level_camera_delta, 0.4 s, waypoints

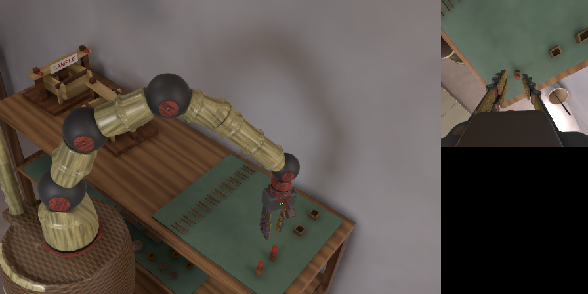R 231 1213 996, -1 100 1, 93 1 36, 36. Base. Camera 2161, 3 66 75, 100 -5 0

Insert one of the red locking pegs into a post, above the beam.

R518519481500501499500 B500500500
